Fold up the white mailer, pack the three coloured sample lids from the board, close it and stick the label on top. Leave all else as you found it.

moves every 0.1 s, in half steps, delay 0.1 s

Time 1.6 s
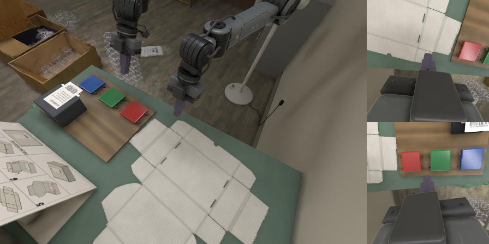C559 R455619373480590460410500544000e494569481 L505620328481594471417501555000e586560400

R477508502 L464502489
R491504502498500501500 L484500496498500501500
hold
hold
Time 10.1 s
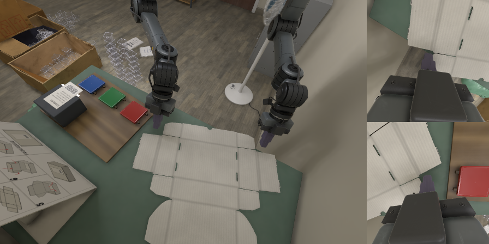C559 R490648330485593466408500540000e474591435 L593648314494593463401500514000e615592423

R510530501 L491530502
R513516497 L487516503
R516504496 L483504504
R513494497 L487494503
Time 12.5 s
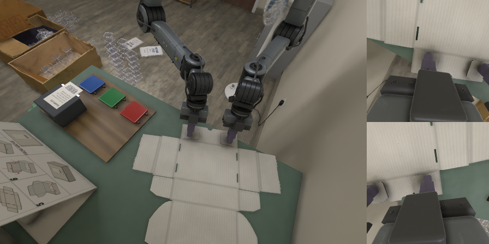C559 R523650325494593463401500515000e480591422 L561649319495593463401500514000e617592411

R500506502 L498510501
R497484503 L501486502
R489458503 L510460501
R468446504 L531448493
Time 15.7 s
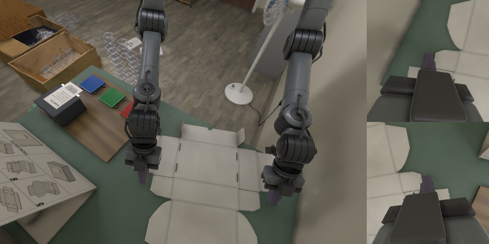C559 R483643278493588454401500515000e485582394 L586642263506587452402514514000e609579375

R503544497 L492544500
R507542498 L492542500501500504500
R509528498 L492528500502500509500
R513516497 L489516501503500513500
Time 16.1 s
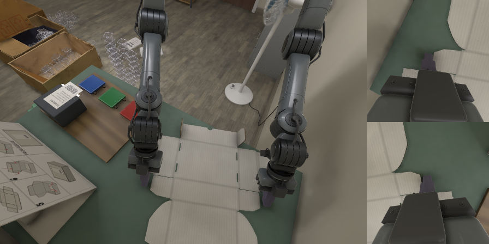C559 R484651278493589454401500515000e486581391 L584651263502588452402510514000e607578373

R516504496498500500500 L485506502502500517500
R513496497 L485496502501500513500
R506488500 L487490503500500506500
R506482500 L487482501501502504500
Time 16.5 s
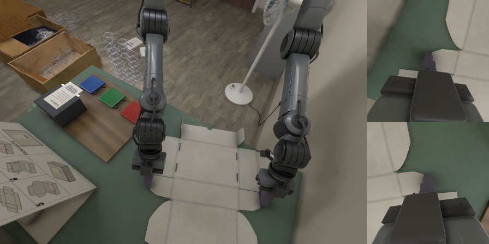C559 R486650278492588454401500515000e487581391 L583650263496588453401502514000e606578374

R513478497 L487478501501502504500
R517476496 L485474502
R521472497 L479474503
R525470498 L474472504
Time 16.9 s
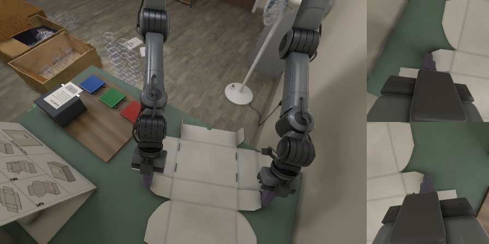C559 R487645277492588453401499515000e487582392 L581645263495588454401501514000e606579375

R532470498 L469470507
R538474495 L461474509
R547480495 L452480509
R557490494 L442490510
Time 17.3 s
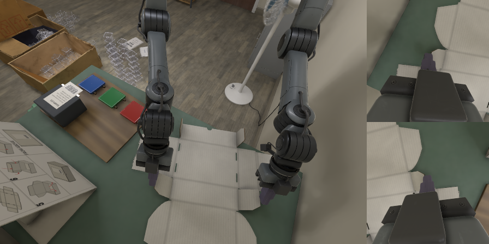C559 R493637276492588453401499515000e488581392 L576637264495588453401501514000e605579376

R564502493 L435502512
R558506490 L439506511
R558512490 L442514510
R553526493 L448526510
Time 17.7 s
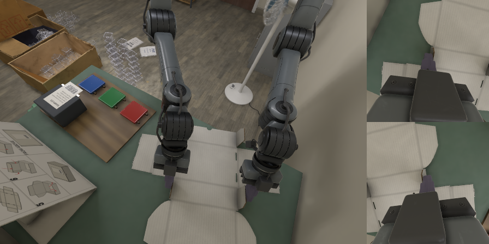C559 R507639274493588453401500515000e494579388 L562639266493588454401500514000e599578375

R543536494 L459536508
R532540496 L467540506
R521538497 L480538505
R513532499 L487530503
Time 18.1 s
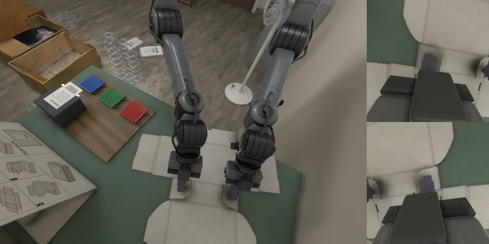C559 R514647273493588453401500515000e499576384 L554647267493588454401500514000e594575372

R506524501 L493524502
R502514500 L498514501
R501508502 L499508504
R497484503 L503486503
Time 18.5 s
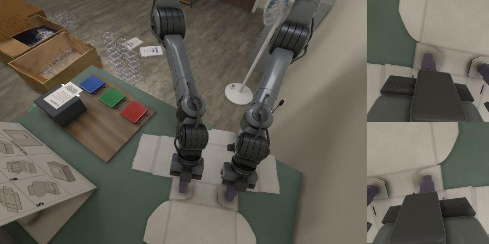C559 R515649273493588453401500515000e499576383 L554649267494588453401500514000e593574372

R490458506 L510460501
R469446507 L532446496
R449454508 L552454490
R434476510 L567474488
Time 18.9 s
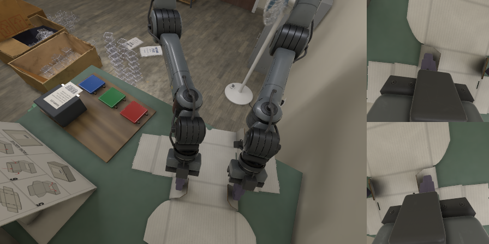C559 R509640274493588453401500515000e495579388 L560640266493588454401500514000e598578375

R429494511 L569492489
R455500505 L543500492
hold
R500500500 L500500500
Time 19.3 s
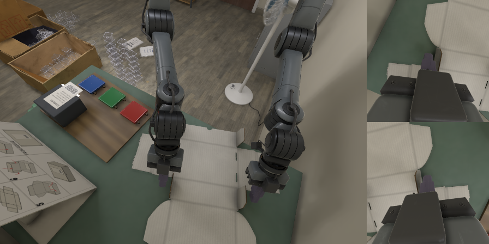C559 R499639276493588453401500515000e491581390 L570639265493588454401500515000e602579376

hold
hold
hold
R494486515505486505500 L508490510503512497500
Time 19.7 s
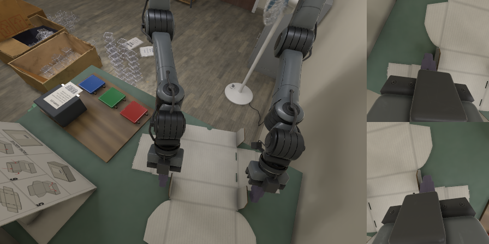C559 R499639276493588453401500515000e491581391 L570639265493588454401500514000e602579376

R490472531508472510500 L513480522506524493500
R493470537509466513500 L516478527506528493500
R499474537509466513500 L513480528506530493500
R504476534509466513500 L512480528506530491500
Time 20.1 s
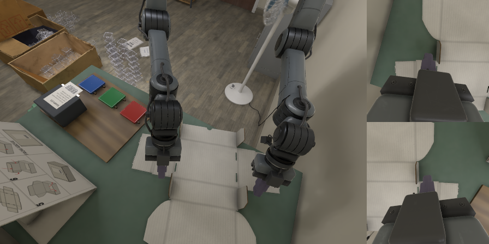C559 R498633283496590457401491491000e487584396 L573634271489591459406504534000e605582380

R510480534510466511500 L509482529506528491500
R516484533510466511500 L507486531506528491500
R525486533510468511500 L504488532506528491500
R531490531509468513500 L501490535506528491500
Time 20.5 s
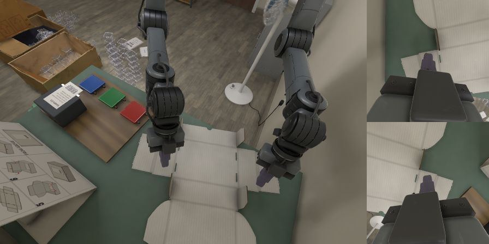C559 R501629291498593463408484465000e486585400 L574631277487593466416508554000e606583383

R538494530509466513500 L499490537506530493500
R540496531510466511500 L497492536506530493500
R542498531510466511500 L495496538506528491500
R542500531509466513500 L495496538506528491500
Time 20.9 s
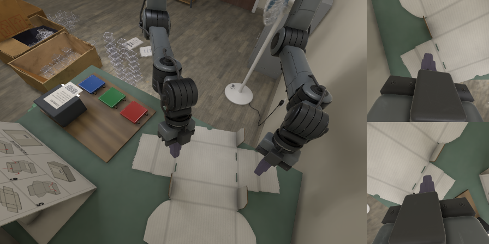C559 R510628298498595469422479442000e488586401 L573629286486595473431510571000e604585386

R538502530510470511500 L495498538506528491500
R522502518507482506500 L496500524505516495500
R507502506501494502500 Le489502512
L499498498500500500500
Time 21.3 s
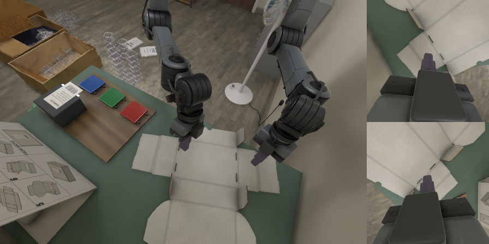C559 R515628302497596472432477430000e488586402 L573629291487597478441510580000e602586389

Le491504510
hold
hold
R504500501502496500540 L501500504500504498540e492500506
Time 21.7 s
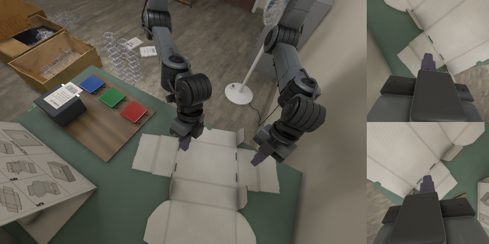C559 R515628302497596472432477430000e488586402 L572629291486597478441510580000e601586390

R519506515505484503540 L499500518503514497540
R533512531510474509540 L495500536506524493540
R543518542516470508540 L496500540506528491540
R544522544519470505540 L498500541506528491540
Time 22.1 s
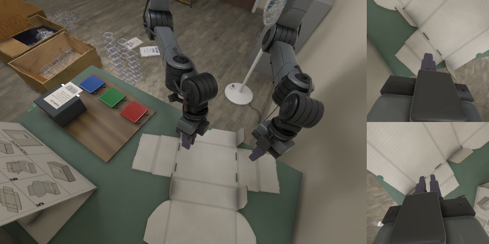C559 R521630308496598479446480418029e492587402 L572629297488598483455510589009e600587394

R542528546519470505540 L496502540506528491540
R540532547521470505540 L496504540506530491540
R539534549521470505536 L498504541506530493540
R540536547521470505500 L498504539506528493538
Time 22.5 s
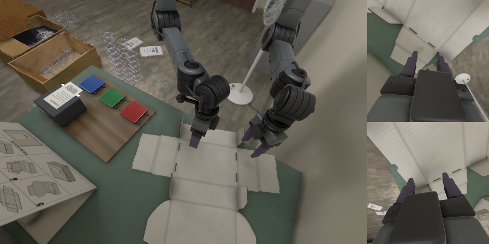C559 R530637318495600493467492406087e498587404 L571629306491599490476508597067e601588398

R537536549521472505500 L500508539506528491500
R534536544519474505500 L500508539506528491500
R520538526516484502500 L500508539506528491500
R504538507513496499500 L498508539506528491500
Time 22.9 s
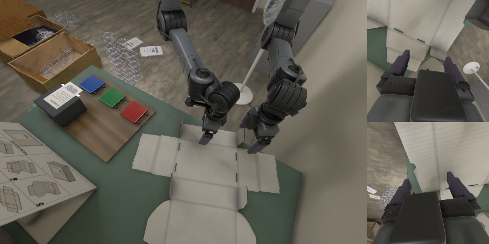C559 R536646327492599506485505401094e503586403 L571631315496600496498504600090e602589402

R499530498507500498500 L499508537506528493500
R499522498504500499500 L500508533506524493500
R499518506 L499506520503514497500
R498516508
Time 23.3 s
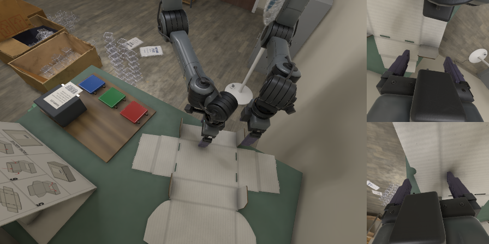C559 R536651327492599511485509402094e503585400 L571632321500600499515501599090e603590405

R496518509
R495522513 L502500500
R494524515
R494526517
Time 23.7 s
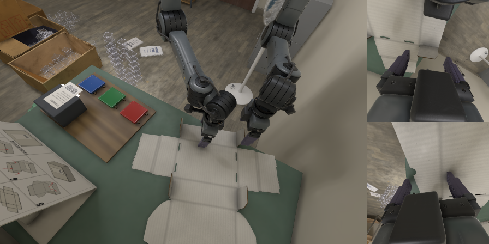C559 R536651327493600507485506401094e501586402 L571632321500600499515501599090e603590405

R493526519
hold
hold
hold
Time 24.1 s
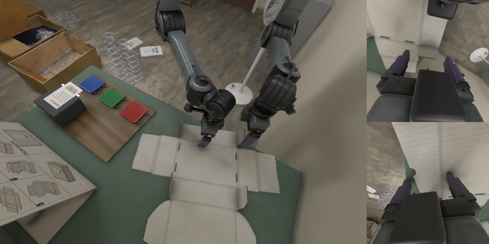C559 R536651327494600506485505401094e500586403 L571632321500600499515501599090e603590405

hold
L500500508
hold
hold
hold
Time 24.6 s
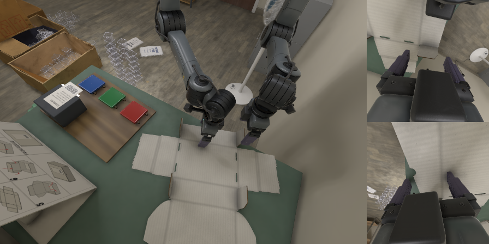C559 R536652327494600505485504401094e500586403 L571632321500600499515501599090e603590405

L500528508
L499552512
L501564511
L501562504
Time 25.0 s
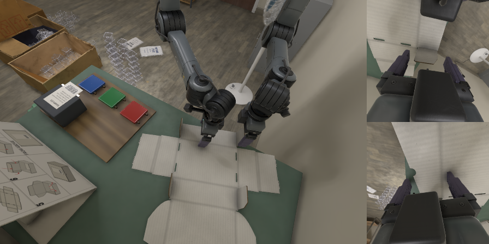C559 R536652327494600505485504401094e500586403 L571641322500600500515500599090e605591406

L499546498
L498526491
L499510487
L497498489
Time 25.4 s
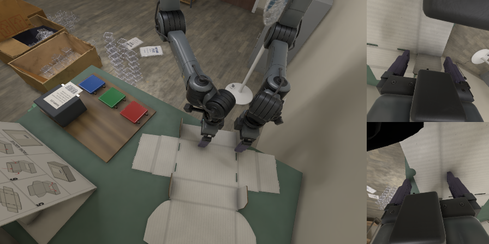C559 R536652327494600505485504401094e500586403 L570648320500600499515501599090e606590403

L497484489
L499476489
L498470485
L495468478500500500500
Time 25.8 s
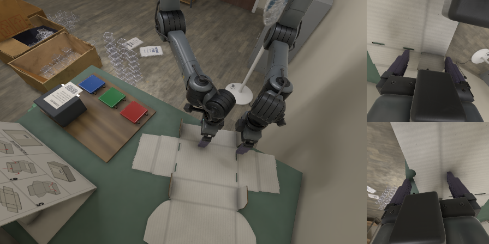C559 R536652327494600505485504401094e500586403 L570643317500600500515500599091e604590401

L493468471
L492472467
L493476463
L492480459
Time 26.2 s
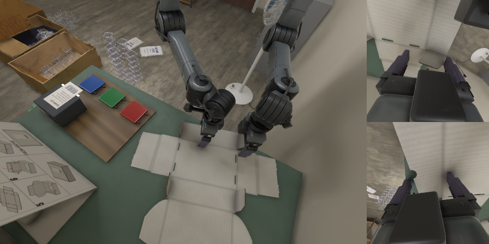C559 R536652327493600505485504401094e500586403 L569637311500600501515499599091e601587394

L491486454
L491492454
R495524519512500501500 L492500457
L494508459
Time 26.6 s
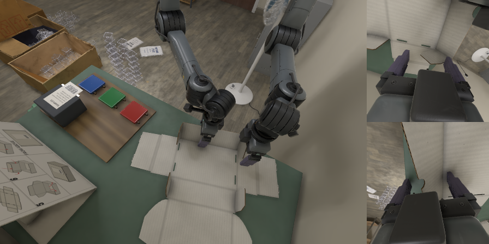C559 R536652327494600505485504401094e500586403 L567634301500600501515499599091e599583385

L496516468
R496522517 L498520477
R499512512 L498520485
R500500506510500501466 L500520492
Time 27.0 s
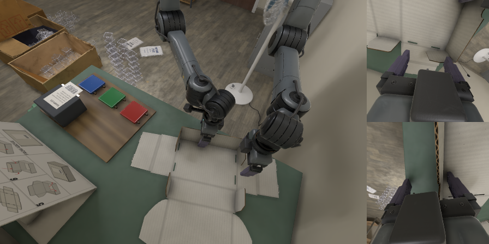C559 R536651327493600506485505401094e501586403 L566635294500600501515499599090e598580378

R501494502503500497500
R503492497493500494460 L501516504
R499494481490500498460 L500516506
R494498466492500500460
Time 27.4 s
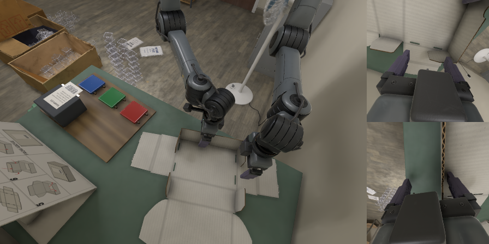C559 R536650325496600503485502401081e500586403 L566635293500600501515499599090e598579377

R493502463496500501460
R494506476498500500468
R497504489
hold
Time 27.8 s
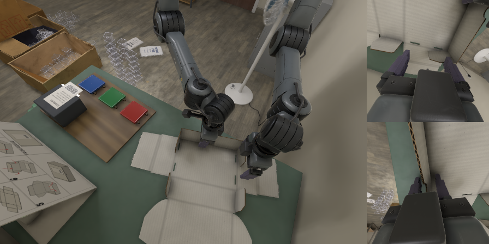C559 R535650319496600500485500401035e499584398 L566635293500600501515499599090e598579377

R500502502
R501502502500500500465
hold
hold
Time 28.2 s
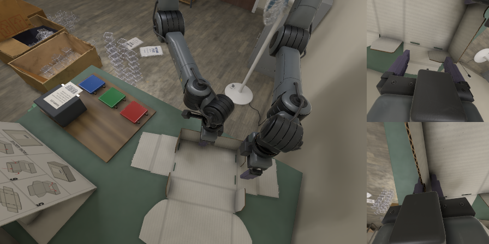C559 R535650318496600500485499401009e499584397 L566635293500600501515499599090e598579377

hold
hold
hold
L501502513496496501488
L499494518494494500500
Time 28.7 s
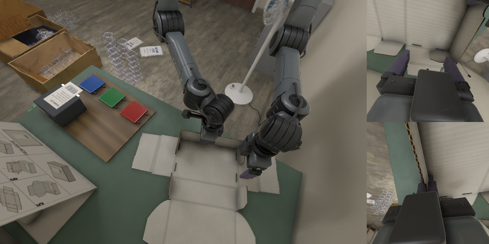C559 R535651318496600500485499401007e499584398 L566635294500600500514500599090e598580378

L498484516494492500500
L498476501491492502500
L496482483489494501500
L494492466489498501500
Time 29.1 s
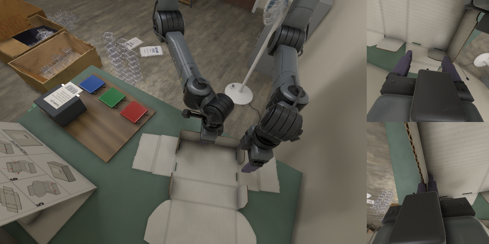C559 R535651319496600500485499401007e499584398 L566632295499600494508506599078e600582381

R497502505502498500500 L495496453491500502500
R496502509502496500500 L496500451492500500500
R495502513502494500500 L496500451490500499500
R496502516502492500500 L494502451489500501500
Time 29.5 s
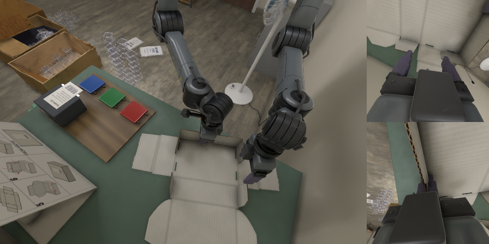C559 R534650320496600499488499401007e498585399 L565631284499599487508513599078e600578374

R496502516502492500500 L496504450491500502500
R495502511502494500500 L497510454491500502500
R496502507 L497522462491500502500
L497534472494500500500
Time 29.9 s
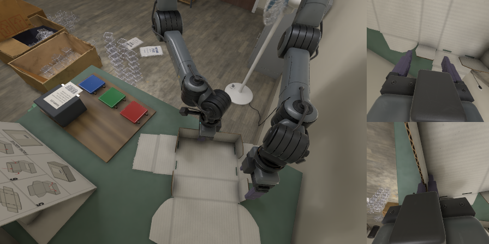C559 R534651322496600499492499400007e498586402 L564634274498598481508519598078e600573368

R499506504 L498540485
R497512503 L499540496
R497516505 L500540502
R496522507 L499536504
